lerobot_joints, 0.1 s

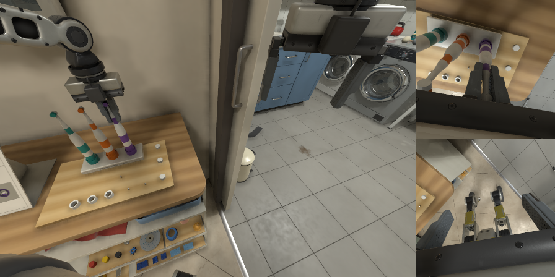R joints 129 28 -102 97 -55 93 -114, 394 -88 1169, 0 0 -100, 0 -100 0, 110. L joints -33 125 23 100 117 -72 54, 423 374 1027, 0 0 -100, 52 -85 0, 12. Torso joints 426. Base. Camera 120 18 1303, 70 15 -70, 21 -98 0
{"right_j1.pos": 129.2, "right_j2.pos": 28.0, "right_j3.pos": -102.0, "right_j4.pos": 97.0, "right_j5.pos": -55.2, "right_j6.pos": 93.4, "right_j7.pos": -113.5, "right_grip.pos": 100, "left_j1.pos": -32.9, "left_j2.pos": 124.6, "left_j3.pos": 23.0, "left_j4.pos": 100.2, "left_j5.pos": 116.7, "left_j6.pos": -72.0, "left_j7.pos": 54.1, "left_grip.pos": 11, "t1.pos": 426.3, "forward.pos": 0.0, "left.pos": 0.0, "turn_left.pos": 0.0}

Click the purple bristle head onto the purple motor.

{"right_j1.pos": 129.2, "right_j2.pos": 28.0, "right_j3.pos": -102.0, "right_j4.pos": 97.0, "right_j5.pos": -55.3, "right_j6.pos": 93.4, "right_j7.pos": -113.5, "right_grip.pos": 100, "left_j1.pos": -33.1, "left_j2.pos": 124.5, "left_j3.pos": 23.0, "left_j4.pos": 100.2, "left_j5.pos": 116.5, "left_j6.pos": -71.8, "left_j7.pos": 54.1, "left_grip.pos": 0, "t1.pos": 426.3, "forward.pos": 0.0, "left.pos": 0.0, "turn_left.pos": 0.0}
